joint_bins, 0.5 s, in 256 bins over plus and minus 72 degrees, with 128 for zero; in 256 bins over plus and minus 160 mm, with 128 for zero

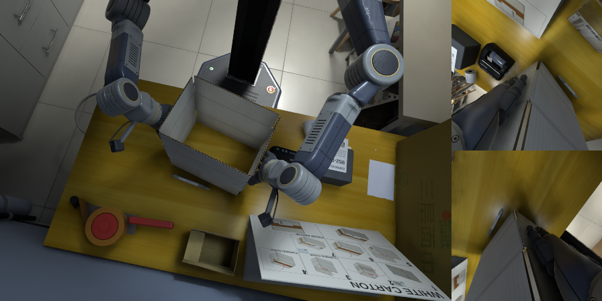R joints 13 64 -47 51 75 -100 130, 572 -12 922, -3 91 -40, -32 -39 -86, 30, tips 55 104 74, 27 144 96, 4 154 101, -18 145 97, -40 123 85. L joints 21 82 -90 33 115 -97 101, 586 122 921, -21 -88 -41, 24 -46 86, 30, tips 56 -104 74, 27 -144 97, 4 -154 101, -18 -145 97, -40 -123 85. Torso joints 563. Base. Camera 797 112 1645, -30 -3 -95, -34 94 7

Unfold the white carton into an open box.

138 127 130 143 127 122 130 75 129 128 128 128 129 127 129 131 125 128 129 127 128 128 128 140 134 128 139 130 128 126 74 128 128 128 128 128 127 129 125 125 128 127 127 128 128 128 128 128 128 128
